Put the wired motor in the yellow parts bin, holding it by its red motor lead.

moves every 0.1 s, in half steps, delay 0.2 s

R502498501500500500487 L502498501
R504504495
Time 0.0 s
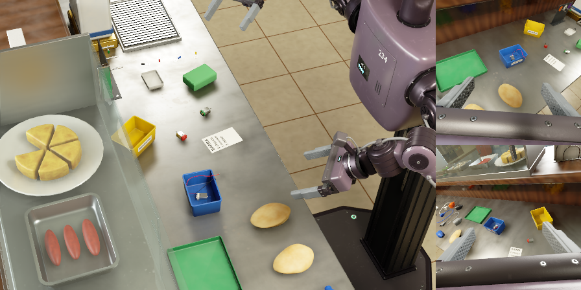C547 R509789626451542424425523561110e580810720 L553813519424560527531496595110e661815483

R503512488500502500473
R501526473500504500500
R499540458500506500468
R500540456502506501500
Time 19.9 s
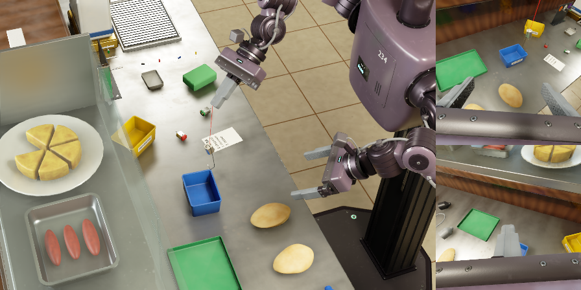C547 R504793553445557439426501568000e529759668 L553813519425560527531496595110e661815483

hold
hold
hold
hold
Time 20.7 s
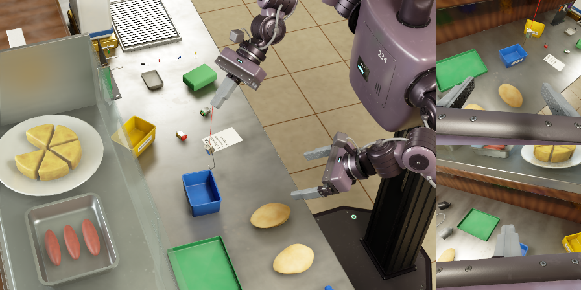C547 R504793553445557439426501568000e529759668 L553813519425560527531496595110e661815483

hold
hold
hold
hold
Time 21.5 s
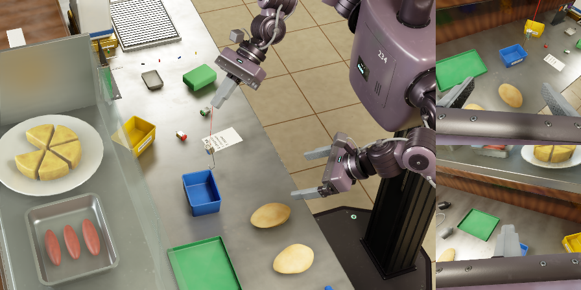C547 R504793553445557439426501568000e529759668 L553813519425560527531496595110e661815483

hold
hold
hold
hold
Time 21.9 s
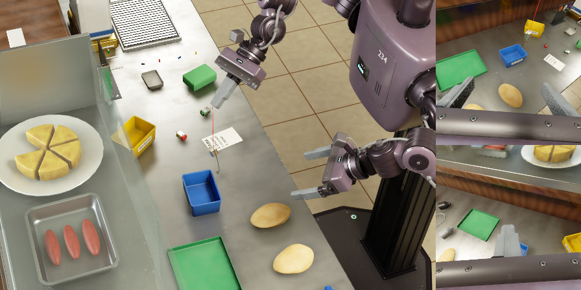C547 R504793553445557439426501568000e529759668 L553813519425560527531496595110e661815483

hold
hold
hold
hold
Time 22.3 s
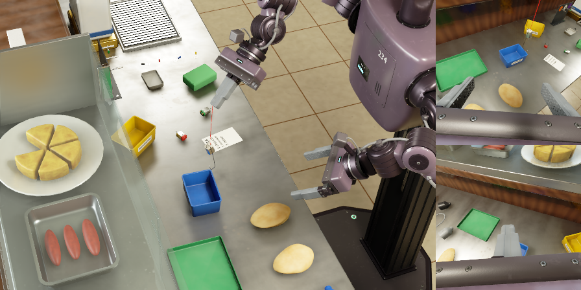C547 R504793553445557439426501568000e529759668 L553813519425560527531496595110e661815483

hold
hold
hold
hold
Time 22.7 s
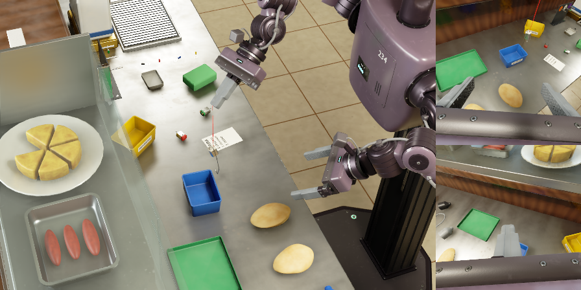C547 R504793553445557439426501568000e529759668 L553813519425560527531496595110e661815483

hold
hold
hold
hold
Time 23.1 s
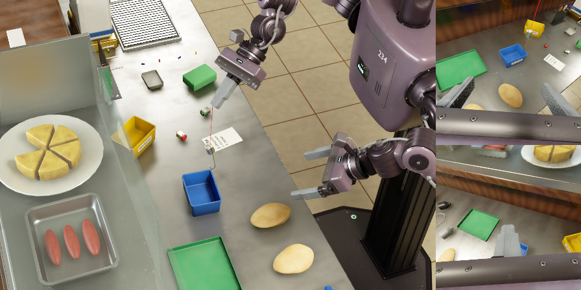C547 R504793553445557439426501568000e529759668 L553813519425560527531496595110e661815483

hold
hold
hold
hold
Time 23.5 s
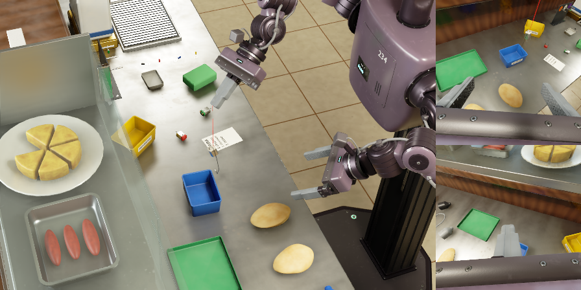C547 R504793553445557439426501568000e529759668 L553813519425560527531496595110e661815483

hold
hold
hold
hold
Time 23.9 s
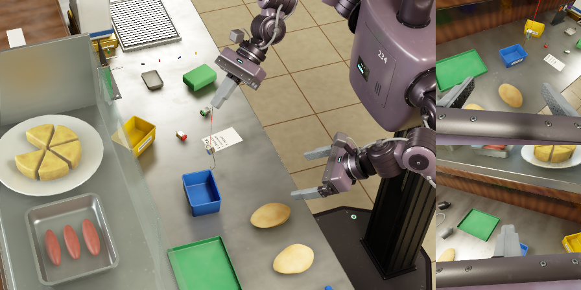C547 R504793553445557439426501568000e529759668 L553813519425560527531496595110e661815483

hold
hold
hold
hold
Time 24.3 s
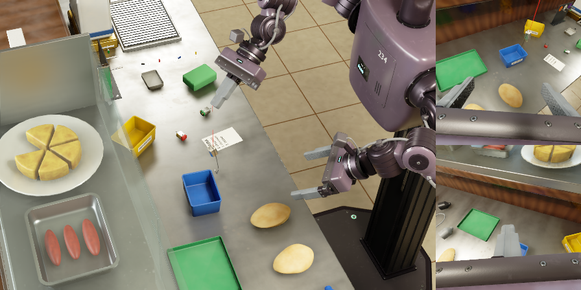C547 R504793553445557439426501568000e529759668 L553813519425560527531496595110e661815483

hold
hold
hold
hold
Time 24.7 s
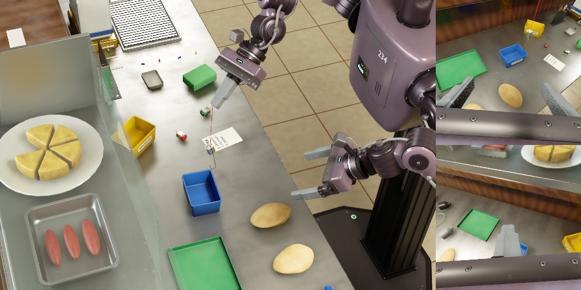C547 R504793553445557439426501568000e529759668 L553813519425560527531496595110e661815483

hold
hold
hold
hold
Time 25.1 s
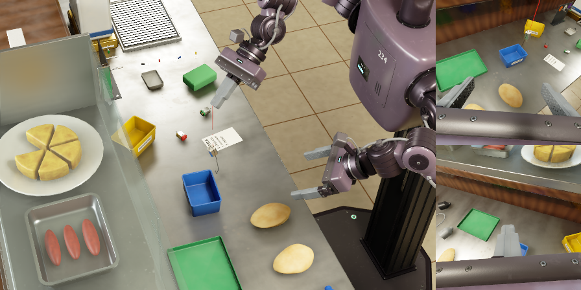C547 R504793553445557439426501568000e529759668 L553813519425560527531496595110e661815483

hold
hold
hold
hold
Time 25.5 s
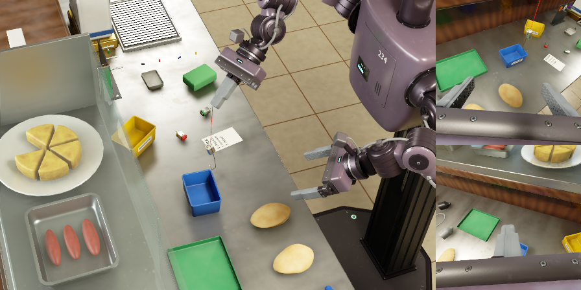C547 R504793553445557439426501568000e529759668 L553813519425560527531496595110e661815483

hold
hold
hold
hold
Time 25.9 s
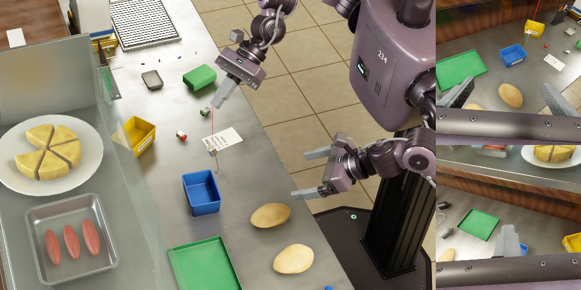C547 R504793553445557439426501568000e529759668 L553813519425560527531496595110e661815483

hold
hold
hold
hold
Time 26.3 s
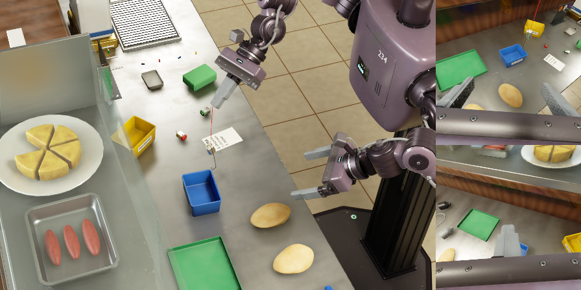C547 R504793553445557439426501568000e529759668 L553813519425560527531496595110e661815483

hold
hold
hold
hold
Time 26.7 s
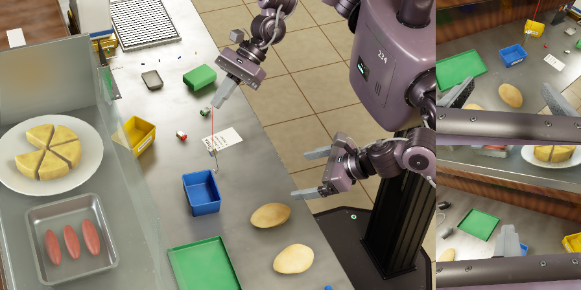C547 R504793553445557439426501568000e529759668 L553813519425560527531496595110e661815483

hold
hold
hold
hold
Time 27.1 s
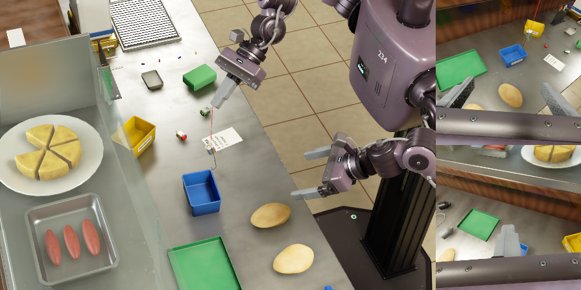C547 R504793553445557439426501568000e529759668 L553813519425560527531496595110e661815483

hold
hold
hold
hold
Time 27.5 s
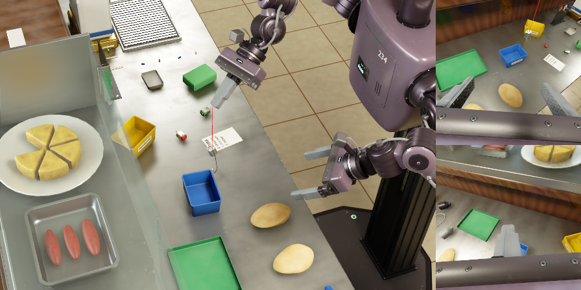C547 R504793553445557439426501568000e529759668 L553813519425560527531496595110e661815483

hold
hold
hold
hold
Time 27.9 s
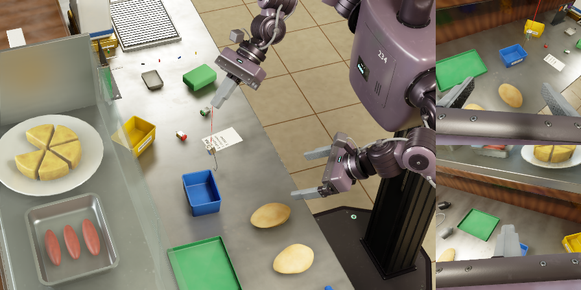C547 R504793553445557439426501568000e529759668 L553813519425560527531496595110e661815483

hold
hold
hold
R496498505
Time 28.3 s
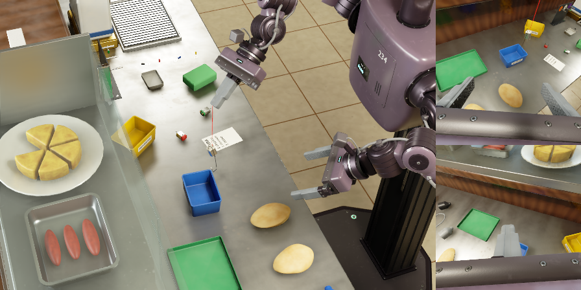C547 R504793553445557439426501568000e529759668 L553813519425560527531496595110e661815483

R491496510500502500500
R482494520500504500500
R472494525499506502500
R460496532499510502500
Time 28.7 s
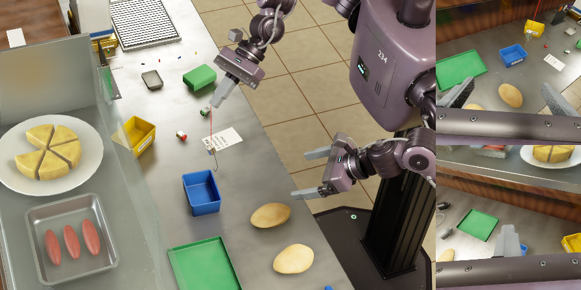C547 R503792554444557440427501568000e529759668 L553813519425560527531496595110e661815483

R450496538500512500500
R441496546500514500500e506502523
R433498554500518500500
R427498559500518500500
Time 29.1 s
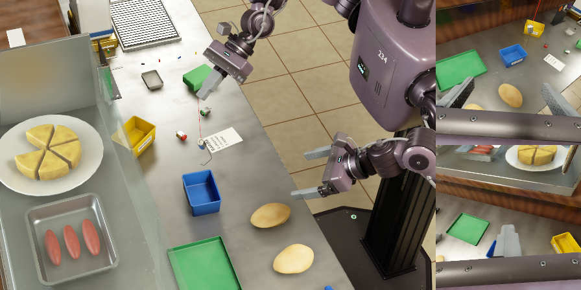C547 R494792560440557444432500573000e529760673 L553813519425560527531496595110e661815483

R423498559500518500500
R421496561499520502500
R423498559499520502500
R428500557500518500500
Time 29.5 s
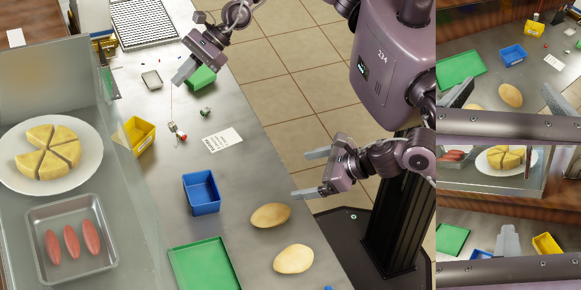C547 R478791572433557452442500582000e531762678 L553813519424560527531496595110e661815483

R433498552500516500500
R441498546501516498500
R452500538502514499500e500494494
R463510529502510499500
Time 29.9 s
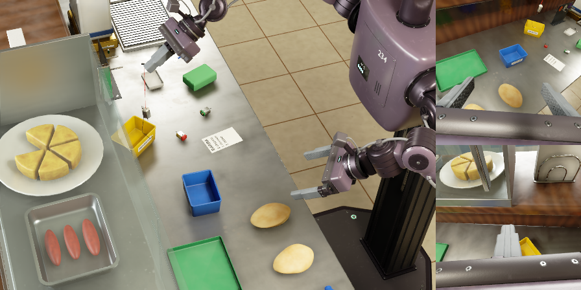C547 R461792584427557462454500589000e531764681 L553813519425560527531496595110e661815483

R473522523501506496500
R483542516502504494500
R491554510501504496500
R498564506503502497500
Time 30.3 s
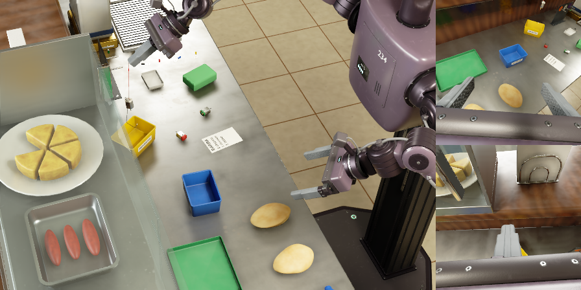C547 R451794591426560469461500592000e531764681 L553813519425560527531496595110e661815483

R501568504504500495500
R502570501502500494500
R502568501502500494500
R501564502502500494500
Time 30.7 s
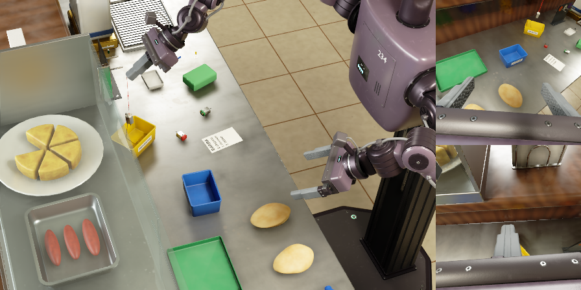C547 R450808592428563471462499593000e530769681 L553813519425560527531496595110e661815483

R501556502502500494500
R503548503e494510492
R503542503501500496500
R503540503
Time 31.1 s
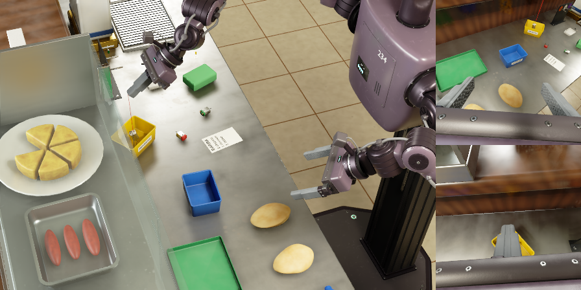C547 R450823592431567473463500593000e529774680 L553813519425560527531496595110e661815483

R501542502501500498500
R499548502
R501554502
R501560504
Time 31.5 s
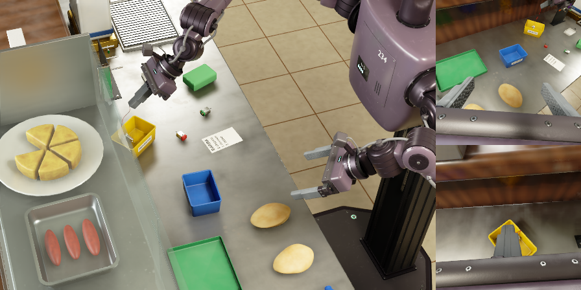C547 R450833592432569473463500593000e528776679 L553813519425560527531496595110e661815483

R501562504
R501562502
R501556502
R501544502
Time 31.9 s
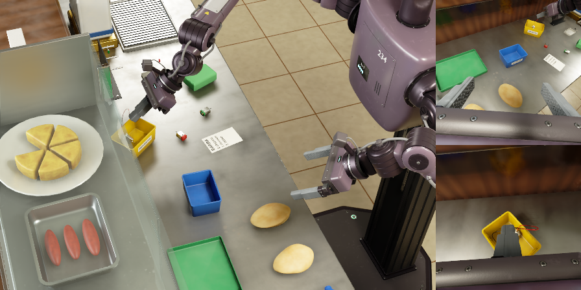C547 R449846592433569473463500593000e528782679 L553813519425560527531496595110e661815483

R504530501
R504514501
hold
hold
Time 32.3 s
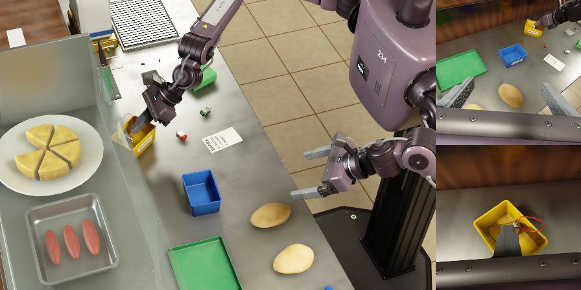C547 R449856593433569473463500593000e527786678 L553813519425560527531496595110e661815483

R501498502500500500522
hold
hold
R502498501
hold
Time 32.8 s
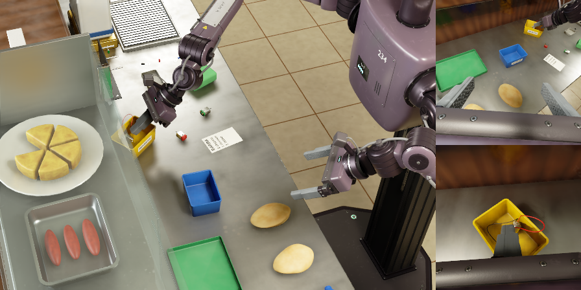C547 R449857593432569473463500593000e527786678 L553813519425560527531496595110e661815483

hold
hold
R503492503
R507484504
R511472505e499482504
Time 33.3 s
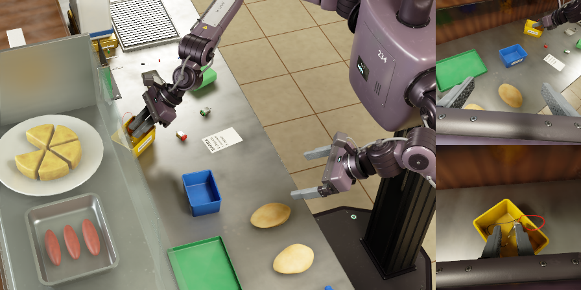C547 R449857592432569473463500593022e527786678 L553813519425560527531496595110e661815483

R517462507500500500507
R526448511
R535440516500500500517
R544434521
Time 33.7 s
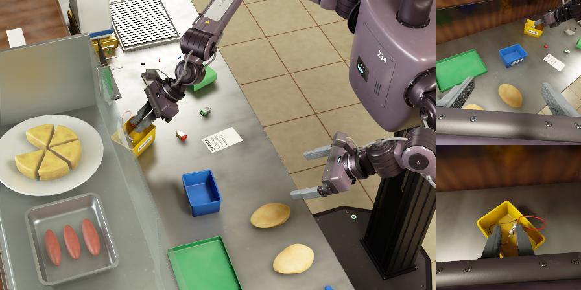C547 R451851593432569473463500593022e528783680 L553813519425560527531496595110e661815483

R548434522500500500525
R545440519
R537450515501500498527
R526466511
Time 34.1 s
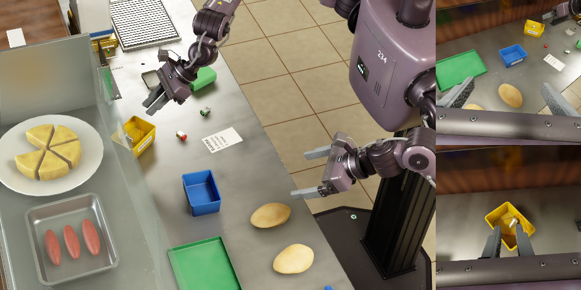C547 R460838597432568473463500593023e532778687 L553813519425560527531496595110e661815483

R517480507
R509490505
hold
hold
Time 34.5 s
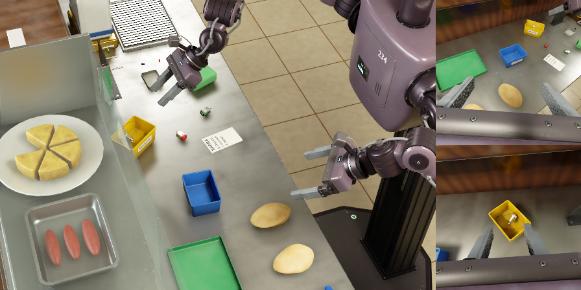C547 R466830600433569473463500593050e534776690 L553813519425560527531496595110e661815482

hold
hold
hold
R502498499
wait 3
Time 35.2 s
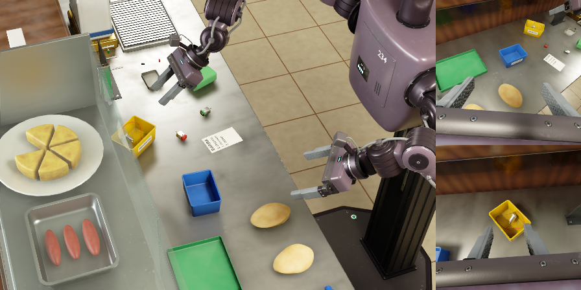C547 R467829599433569473463500593050e534776690 L553813519425560527531496595110e661815482

hold
hold
hold
hold
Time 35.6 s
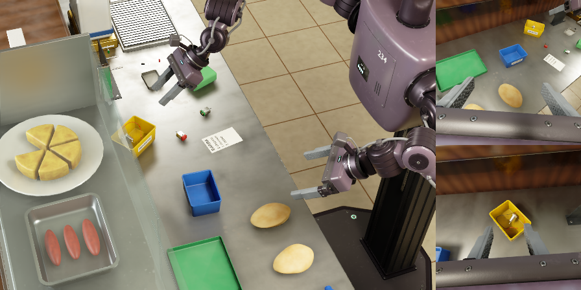C547 R467829599433569473463500593050e534776690 L553813519425560527531496595110e661815482

hold
hold
hold
hold
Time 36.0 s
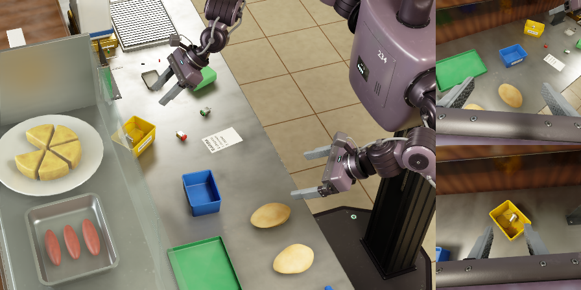C547 R467829599433569473463500593050e534776690 L553813519425560527531496595110e661815482

done
